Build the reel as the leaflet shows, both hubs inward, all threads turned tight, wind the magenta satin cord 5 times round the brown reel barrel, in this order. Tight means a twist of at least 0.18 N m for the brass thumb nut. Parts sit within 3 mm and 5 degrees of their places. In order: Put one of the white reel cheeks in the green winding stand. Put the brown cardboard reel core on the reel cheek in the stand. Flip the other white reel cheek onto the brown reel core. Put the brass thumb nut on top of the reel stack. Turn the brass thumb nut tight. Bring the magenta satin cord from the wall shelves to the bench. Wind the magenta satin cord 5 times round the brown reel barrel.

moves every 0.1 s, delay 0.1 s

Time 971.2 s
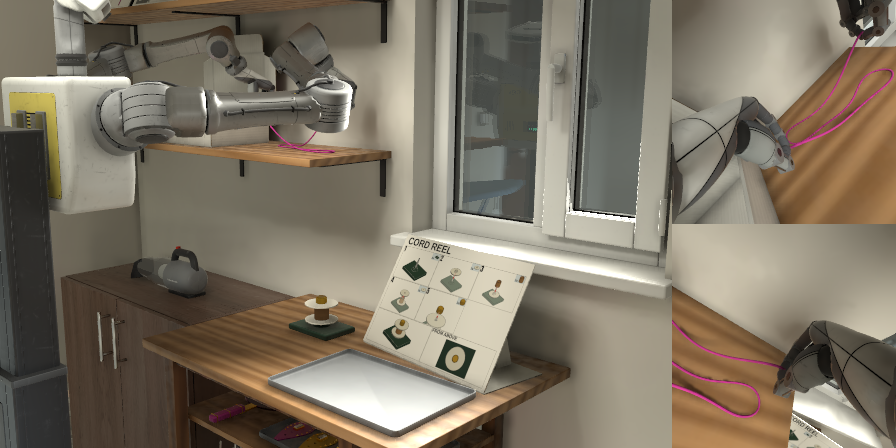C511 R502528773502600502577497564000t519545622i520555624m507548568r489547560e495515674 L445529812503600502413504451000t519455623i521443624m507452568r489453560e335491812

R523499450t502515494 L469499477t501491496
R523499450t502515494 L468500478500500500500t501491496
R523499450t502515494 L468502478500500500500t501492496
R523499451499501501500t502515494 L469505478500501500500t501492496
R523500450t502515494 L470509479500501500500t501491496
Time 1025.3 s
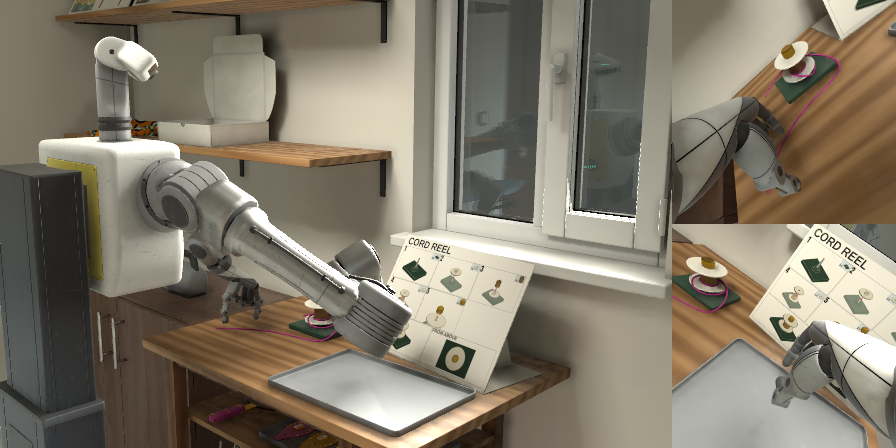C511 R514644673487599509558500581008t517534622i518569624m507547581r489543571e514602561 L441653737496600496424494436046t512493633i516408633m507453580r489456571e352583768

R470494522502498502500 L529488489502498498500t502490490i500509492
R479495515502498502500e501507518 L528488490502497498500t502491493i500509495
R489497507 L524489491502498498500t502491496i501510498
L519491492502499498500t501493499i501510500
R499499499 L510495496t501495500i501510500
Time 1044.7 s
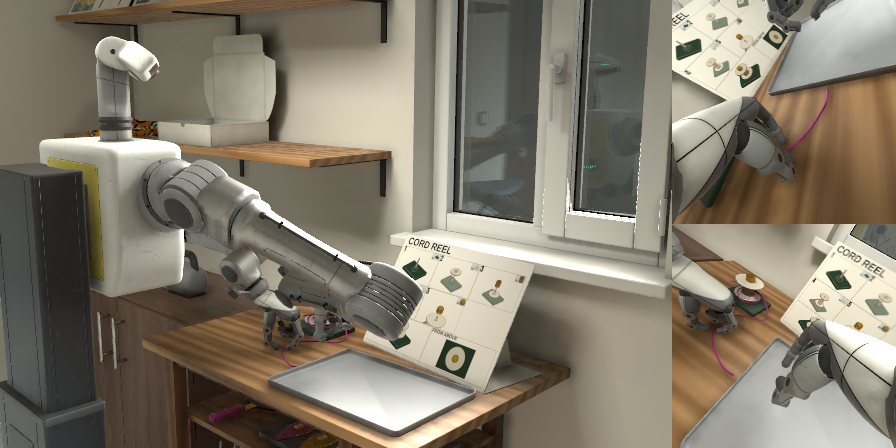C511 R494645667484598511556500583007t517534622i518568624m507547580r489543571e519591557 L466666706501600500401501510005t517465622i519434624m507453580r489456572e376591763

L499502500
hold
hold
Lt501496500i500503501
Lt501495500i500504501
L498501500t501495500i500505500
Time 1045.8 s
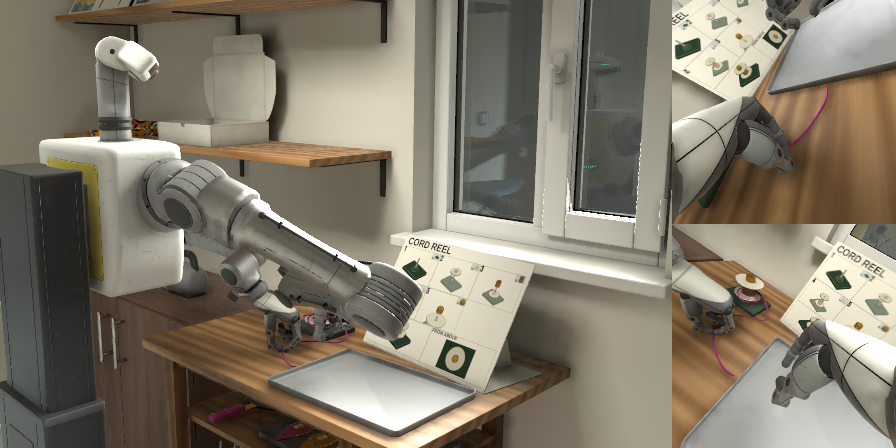C511 R494645667484598511556500583007t517534622i518568624m507547580r489543571e519591557 L466667706502600500401502510000t519455623i520442623m507453580r489456572e375592763

Lt501495500i500504500
Li501505499
Lt500497498i500502499
L499499500t501493497i501505497m500500498r500500498
L499497500t501490496i501508496m500500496r500500497
R499499500 L499495500499500500500t501489495i501509495r500500497
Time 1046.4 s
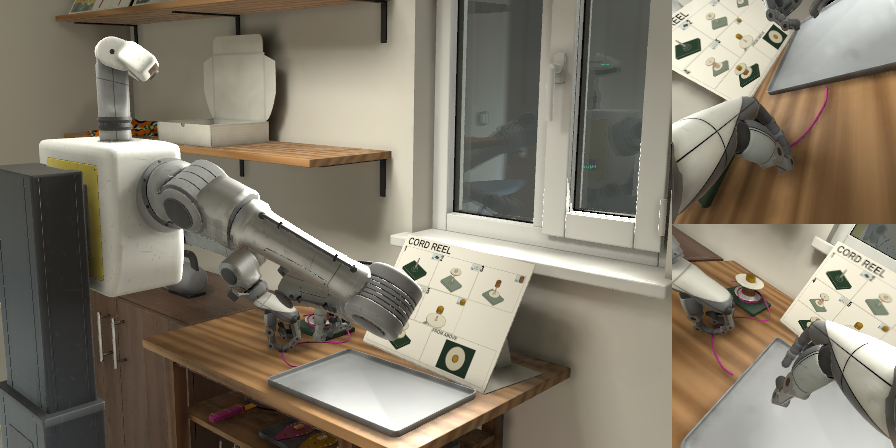C511 R494645667484598511556500583007t517534622i518568624m507547580r489543571e519591557 L466666706502600500401502510000t519454623i520442624m507453578r489456570e375592763

L499494500498499500500t501489495m500500497r500500497
L500493501496498500500t501489495m500500497r500500497
L500491503492496499500t501489495m500500497r500500497
L500490505488494499500t501489495m500500497r500500497
L499489507486492500500t501489495m500500497r500499497
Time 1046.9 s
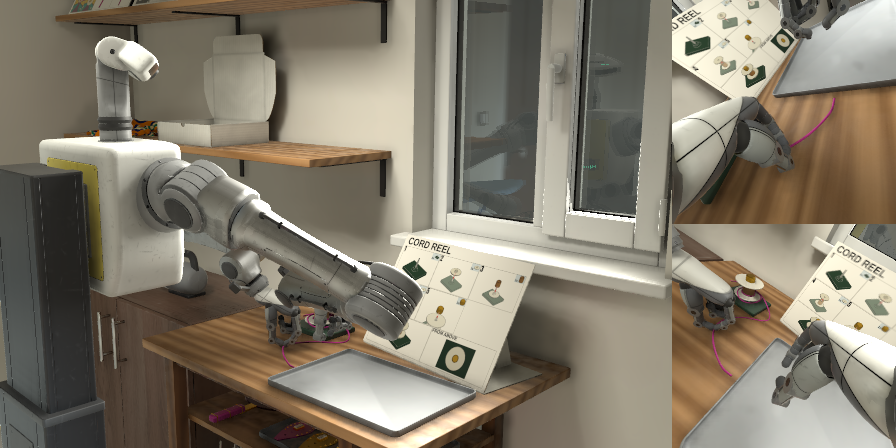C511 R494645667484598511556500583007t517534622i518568624m507547580r489543571e519591557 L467662707503599488400503504000t519454623i519442624m507453573r489456565e372590764

L499487507484492499500t501489495m500500497r500499497
L499487507483492499500t501489495m500500497r500499497
L500487506484492499500t501489495m500499497r500499498
L500488506485492499500t501489495
L499490505487493499500t501489495m500499498r500498499
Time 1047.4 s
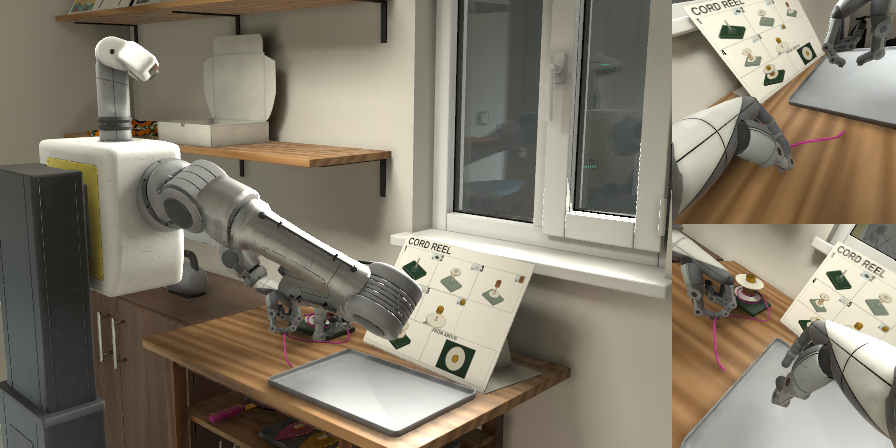C511 R494645667484598511556500583007t517534622i518568624m507547580r489543571e519591557 L467655710508592461401503488000t519454623i519442624m507452569r489455561e364587767

L499493504491495500500t501489495
L499496502495497500500t501490495
L499498500t501490495
Lt501489495
Lt501489495
L499499499499500500500t501489495
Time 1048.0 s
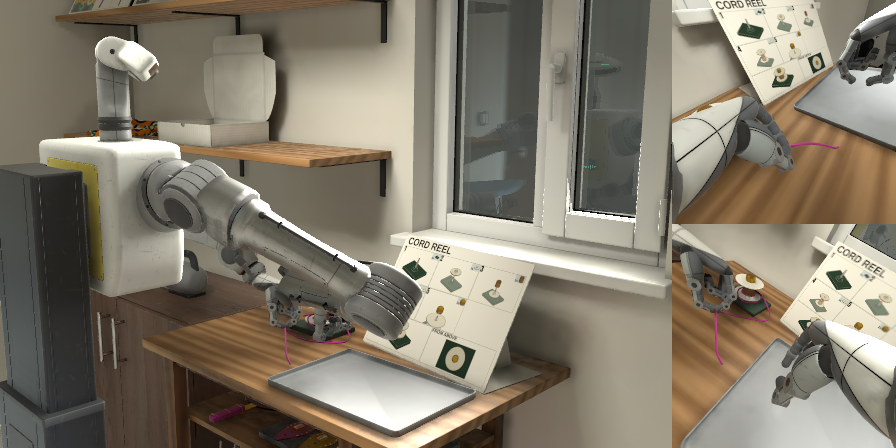C511 R494645667484598511556500583007t517534622i518568624m507547580r489543571e519591557 L467653711510588454402502483000t519454623i519442624m507452567r489453560e362587767

Lt501489495
Lt501489495
Lt501489495
R495502503500502500500 Lt501489495
R488506509501505501500 Lt501489495
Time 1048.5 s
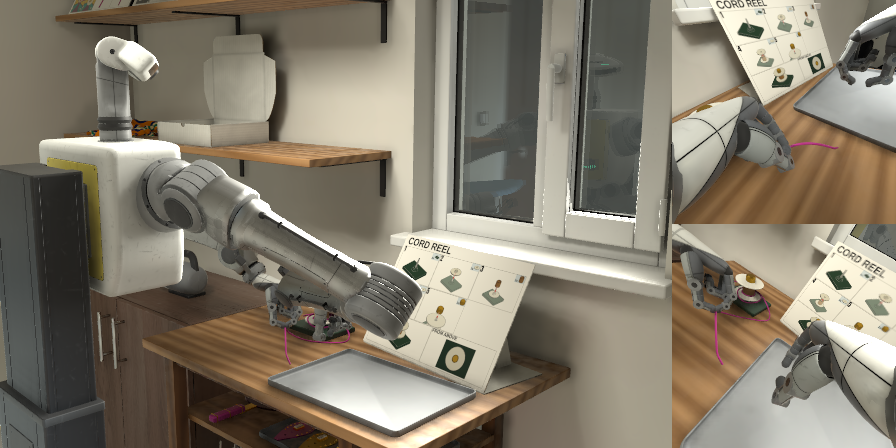C511 R494645667484598511557500582007t517534622i518568624m507547580r489543571e519591557 L467653711510588453402502483000t519454623i519442624m507452567r489453560e362587767

R481511514502508501500 Lt501489495
R476514519503510501500 Lt501489495
R472516521503511502500 Lt501489495
R471516522503512502500e477542531 Lt501489495
R472517521503512502500 Lt501489495
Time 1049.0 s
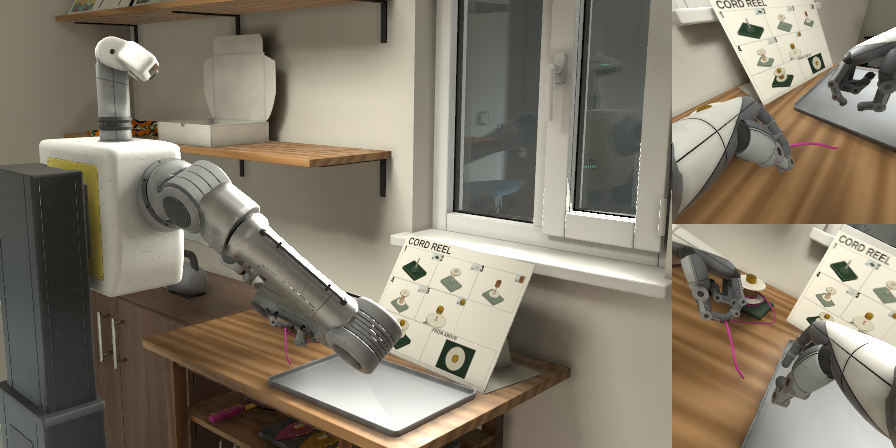C511 R482652677483597518570499572007t517534622i518568624m507547580r489543571e511609567 L467653711510588453402502483000t519454623i519442624m507452567r489453560e362587767

R473516521503511501500 Lt501489495
R476515518502510501500 Lt501489495
R483513513501507501500 Lt501489495
R490512508501503500500e490510511 Lt501489495
R494513505501501500500e495505505 Lt501489495
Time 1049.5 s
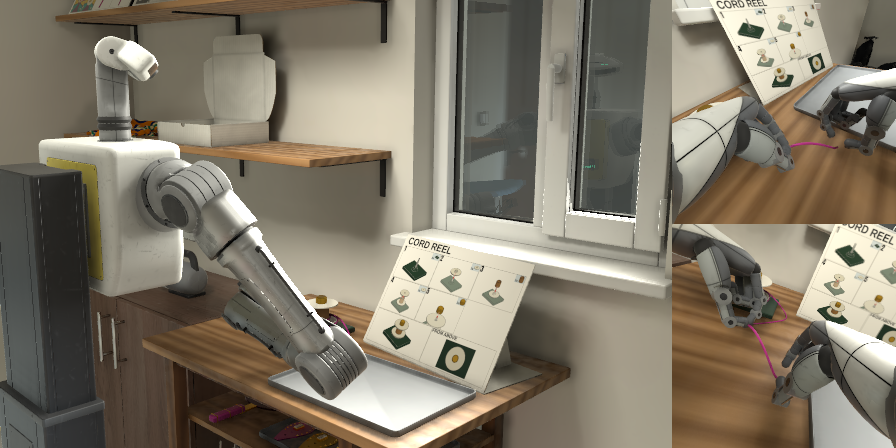C511 R470660686484596524581499559007t517534622i518568624m507547580r489543571e497627580 L467653711510588453402502483000t519454623i519442624m507452567r489453560e362587767

R497512503e497503502 Lt501489495
R498509501 Lt501489495
R499505500 Lt501489495
R499502500 Lt501489495
Lt501489495
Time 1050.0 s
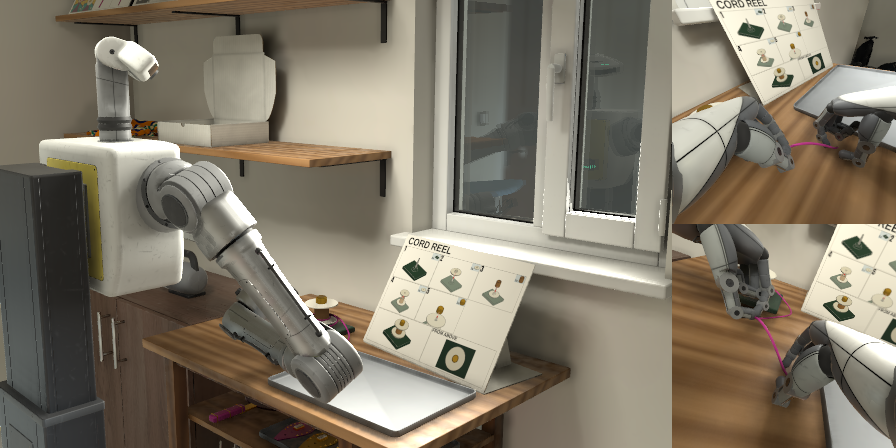C511 R469665688484596525581498558007t517534622i518568624m507547580r489543571e495629581 L467653711510588453402502483000t519454623i519442624m507452567r489453560e362587767

Lt501489495
Lt501489495
Lt501489495
R500498499 Lt501489495
Rt500504500i500496500 Lt501489495
Rt501505500i501494500 Lt501489495
Rt501505500i501494500 Lt501489495
Rt501505500i501494500 Lt501489495
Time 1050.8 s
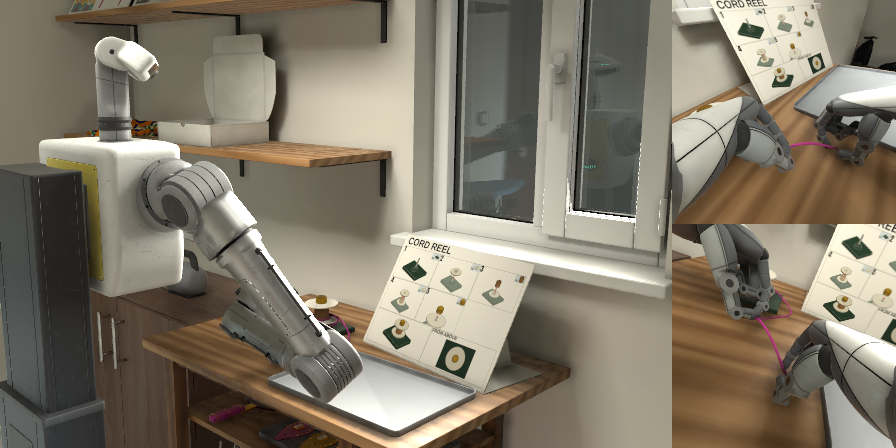C511 R469665688484595525581498558001t518538623i519563624m507547580r489543571e495629581 L467653711510588453402502483000t519454623i519442624m507452567r489453560e362587767

Rt501505500i500494499 Lt501489495
Rt501505500i500494499 Lt501489495
Rt501505500i501494499 Lt501489495
Rt501506499 Lt501489495
Rt501505498i501495497 Lt501489495
Rt501511495i501489494m500500497r500500498 Lt501489495
Rt502516493i503485491r500500497 Lt501489495
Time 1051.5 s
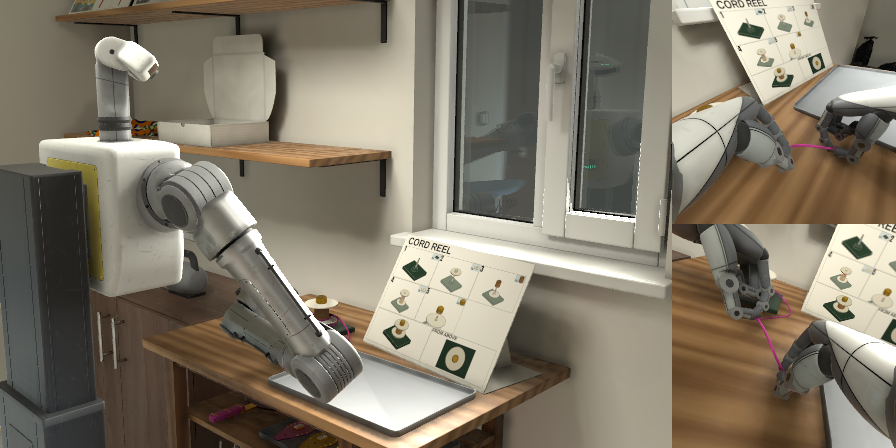C511 R469665688484595525581498558000t518543623i519558625m507547580r489543571e495629581 L467653711510588453402502483000t519454623i519442624m507452567r489453560e362587767

Rt502517493i503484491m500500496r500500497 Lt501489495
Rt502516493m500500497r500500497 Lt501489495
Rt501513494m500500497r500500497 Lt501489495
R499499499t501513494m500500497r500500497 Lt501489495
Rt501513494m500500497r500501497 Lt501489495
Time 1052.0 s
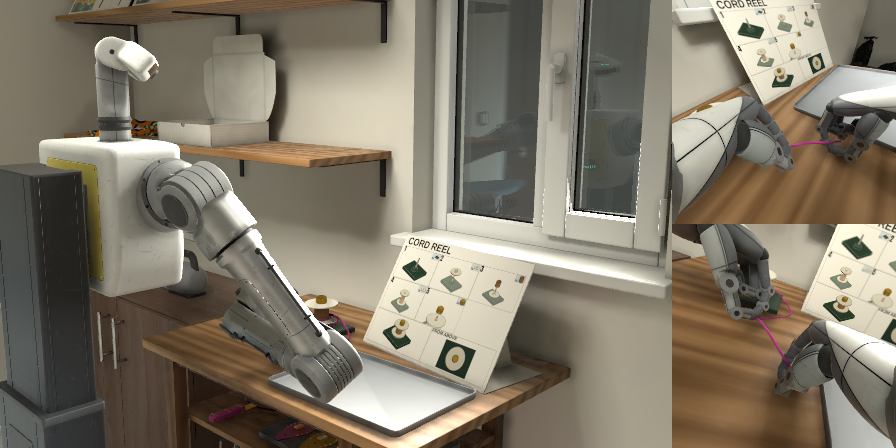C511 R469665688484595525581498558000t519546622i521555624m507547574r489543565e495629581 L467653711510588453402502483000t519454623i519442624m507452567r489453560e362587767

Rt501513494m500500497r500501497 Lt501489495
Rt501513494m500500497r500501497 Lt501489495
Rt501513494m500500497 Lt501489495
Rt501513494m500501497r500501498 Lt501489495
Rt501513494r500501499 Lt501489495
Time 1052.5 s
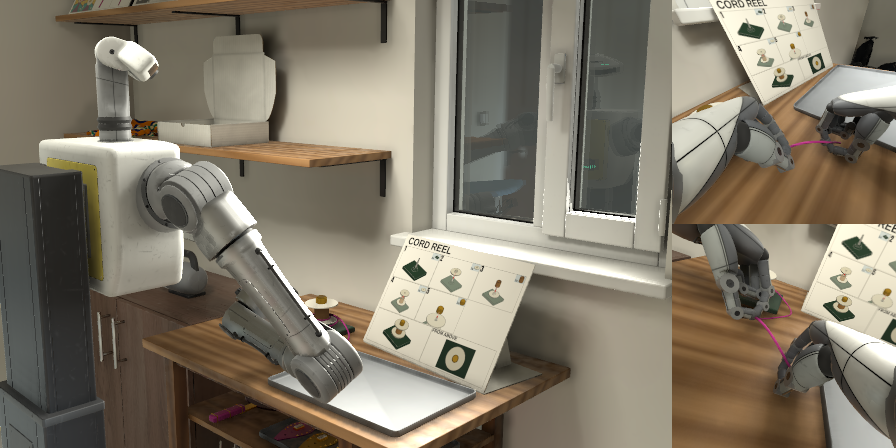C511 R469665688484595525581498558000t519546622i521556624m507547569r489545561e495629581 L467653711510588453402502483000t519454623i519442624m507452567r489453560e362587767

Rt501513494m500501499r500502499 Lt501489495
Rt501513494 Lt501489495
Rt501513494 Lt501489495
Rt501513494 Lt501489495
Rt501513494 Lt501489495
Rt501513494 Lt501489495
Rt501514494 Lt501489495
Rt501514494 Lt501489495
Rt501513494 Lt501489495
Rt501513494 Lt501489495
Rt501513494 Lt501489495
Rt501514494 Lt501489495
Rt501514494 Lt501489495
Rt501513494 Lt501489495
Rt501513494 Lt501489495
Rt501513494 Lt501489495
Rt501514494 Lt501489495
Rt501514494 Lt501489495
Rt501513494 Lt501489495
Rt501513494 Lt501489495
Rt501513494 Lt501489495
Rt501514494 Lt501489495
Rt501514494 Lt501489495
Rt501513494 Lt501489495
Rt501513494 Lt501489495
Rt501513494 Lt501489495
Rt501514494 Lt501489495
Rt501512495i501487492 Lt501489495
Rt500504497i500495495m500499505r500498504 Lt501489495
Rt499494500i499505499m500498508r500497507 Lt501489495
Rt498490501i498510500m500500507r500499506 Lt501489495
Rt498491501m500500507r500499506 Lt501489495
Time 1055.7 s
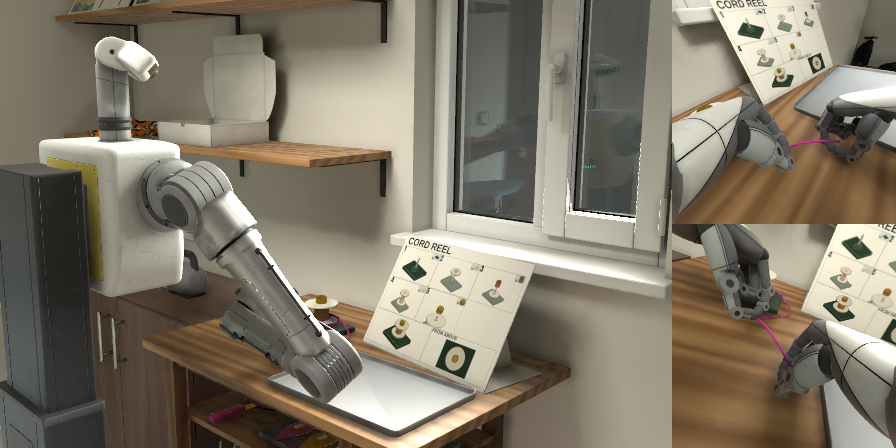C511 R469665688484595525581498558000t518543621i520559623m507547574r489544566e495629581 L467653711510588453402502483000t519454623i519442624m507452567r489453560e362587767

Rm500500505r500499505 Lt501489495
Ri499502500m500500502 Lt501489495
Rm500500501 Lt501489495
Lt501489495
Lt501489495
R500498500 Lt501489495
Lt501489495
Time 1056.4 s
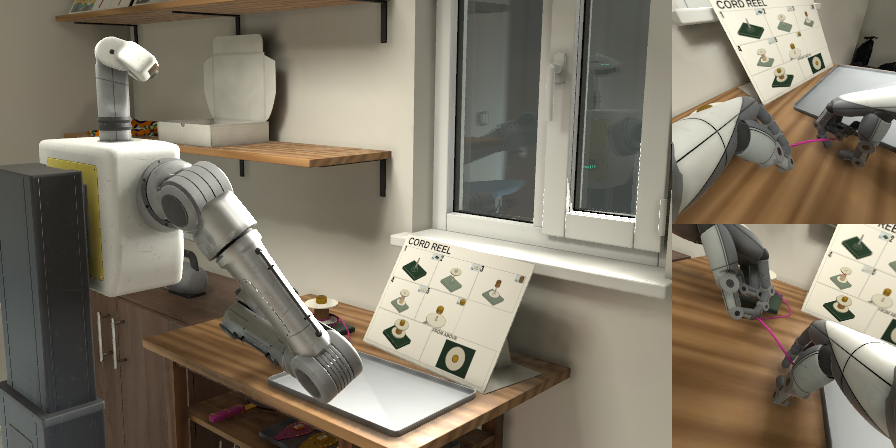C511 R469665688484595525581498558005t517535622i518567624m507547580r489543571e495629581 L467653711510588453402502483000t519454623i519442624m507452567r489453560e362587767

R500498499 Lt501489495
Lt501489495
R500499499 Lt501489495
Lt501489495
Lt501489495
Lt501489495
Lt501489495
Rt500497500i500503500 Lt501489495
R501499500t499493500i499506500 Lt501489495
Rt499493500i499507500 Lt501489495
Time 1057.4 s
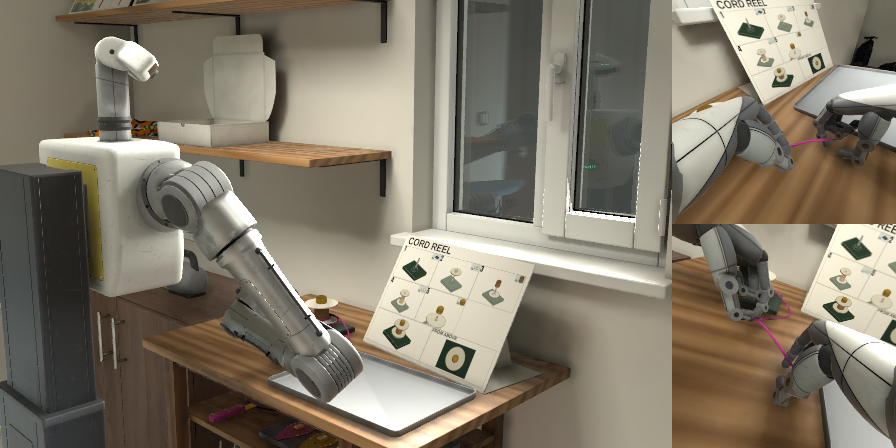C511 R470664688484595525581498558006t517535622i518567624m507547580r489543571e495629581 L467653711510588453402502483000t519454623i519442624m507452567r489453560e362587767

R501499501i499504500 Lt501489495
R502500501 Lt501489495
Lt501489495
R501499500 Lt501489495
Lt501489495
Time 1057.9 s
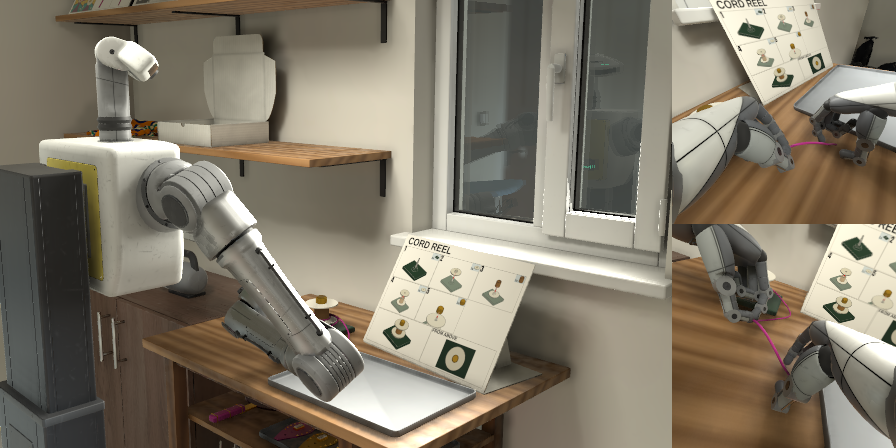C511 R471664689484596525581498558016t516528622i517574624m507547580r489543571e495628582 L467653711510588453402502483000t519454623i519442624m507452567r489453560e362587767

Lt501489495
Lt501489495
Lt501489495
Lt501489495
Lt501489495
Rt501504500i501497500 Lt501489495
R501498500t500502499i500498499 Lt501489495
Rt501505499i501495498m500500499r500500499 Lt501489495
R501498500t500502500i500498500m500501500r500501500 Lt501489495
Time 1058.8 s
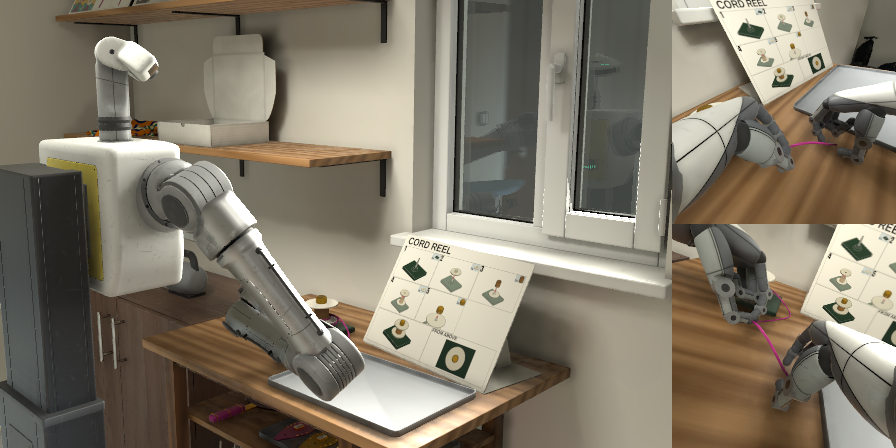C511 R471664689484595525581498558013t516530622i518571623m507547580r489543571e496628582 L467653711510588453402502483000t519454623i519442624m507452567r489453560e362587767

R501498499t500504501i500497501r500500501 Lt501489495
Rt500503501i500497501m500500501r500500501 Lt501489495
Rt500504499i500496499m500499500r500500499 Lt501489495
Rt500501500i500499500r500500499 Lt501489495
Rt500504500i500497500 Lt501489495
Rt501504500i501496500m500501501 Lt501489495
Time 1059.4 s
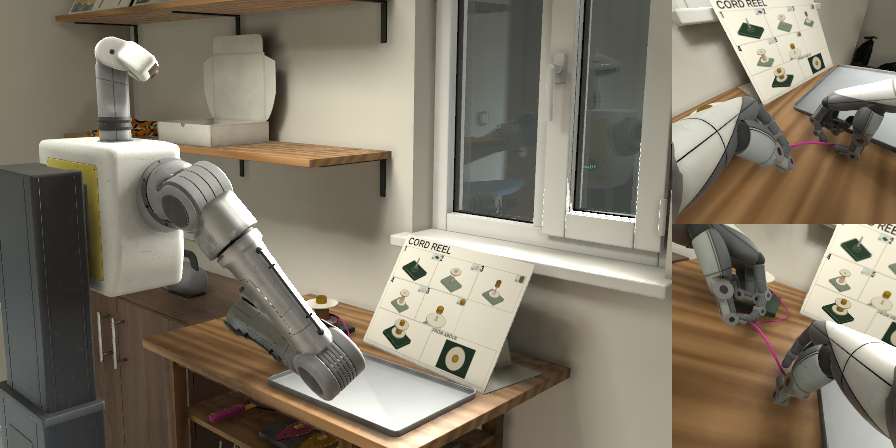C511 R471664689484595525581498558005t517536622i518567623m507546580r489544571e496628582 L467653711510588453402502483000t519454623i519442624m507452567r489453560e362587767

Rt501505500i501495500r500500501 Lt501489495
Rt501505500i501495500 Lt501489495
Rt501504500i500496500 Lt501489495
Rt501505500i500495500 Lt501489495
Rt501505500i500495500 Lt501489495
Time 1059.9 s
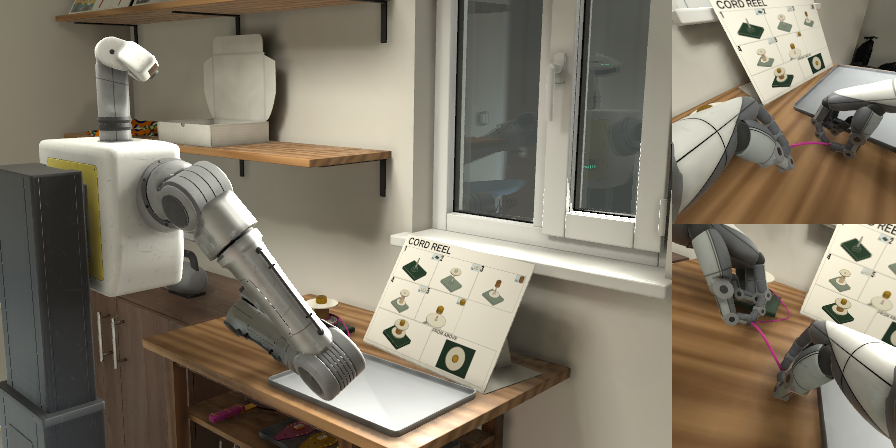C511 R471664689484595525581498558000t518542622i519561624m507547581r489544572e496628582 L467653711510588453402502483000t519454623i519442624m507452567r489453560e362587767

Rt501505500i501495500 Lt501489495
Rt501504499i501498499 Lt501489495
Rt501508497i501493496m500500499r500500499 Lt501489495
Rt502513494i502487493m500500496r500500497 Lt501489495
Rt502517492i503483491 Lt501489495
Rt502516493m500500496r500500497 Lt501489495
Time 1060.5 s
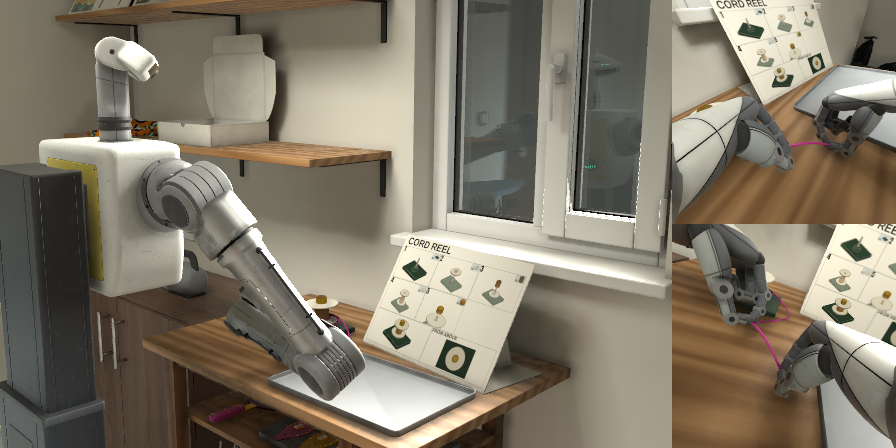C511 R471664689484595525581498558000t519544623i519557624m507547577r489544569e496628582 L467653711510588453402502483000t519454623i519442624m507452567r489453560e362587767

Rt502516493i503486492m500500497r500500497 Lt501489495
Rt502517492m500500497r500500497 Lt501489495
Rt502516492m500500497r500500497 Lt501489495
Rt502516493r500500497 Lt501489495
Rt501511495i502492495m499500500r500500499 Lt501489495
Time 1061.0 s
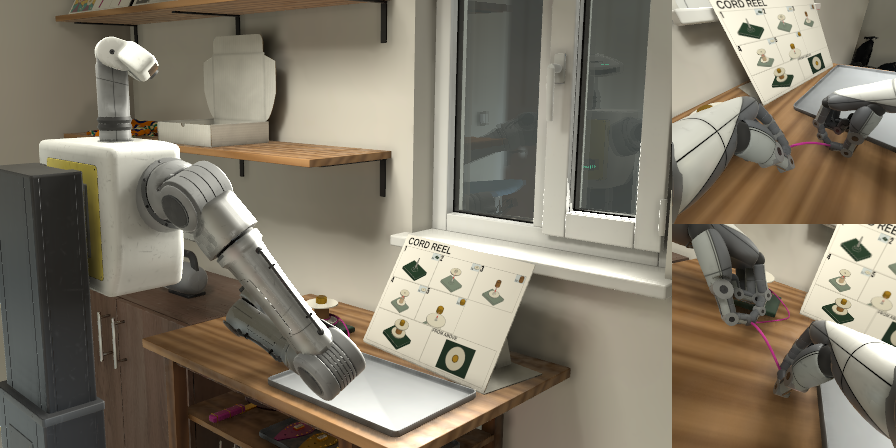C511 R471664689484595525581498558000t519545623i520556624m507548573r489544565e496628582 L467653711510588453402502483000t519454623i519442624m507452567r489453560e362587767

Rt500500497i500501498m499500502r500500504 Lt501489495
Rt499492499i499509500r500499506 Lt501489495
Rt498490500i498509501m500500502r500500506 Lt501489495
Rt499492501i499508501m500500502 Lt501489495
Rt499497500i499503500m500500502 Lt501489495
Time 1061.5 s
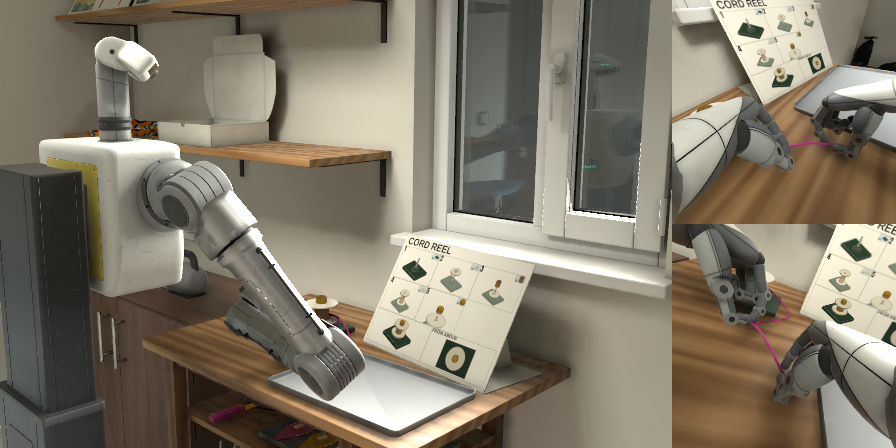C511 R471664689484595525581498558005t517536622i518566624m507547576r489543571e496628582 L467653711510588453402502483000t519454623i519442624m507452567r489453560e362587767

Rm500500502 Lt501489495
Ri500499500m500500502 Lt501489495
Rm500500502 Lt501489495
Rm500500502 Lt501489495
R500500500m500500502 Lt501489495
R499501500m500500502 Lt501489495
Lt501489495
Lt501489495
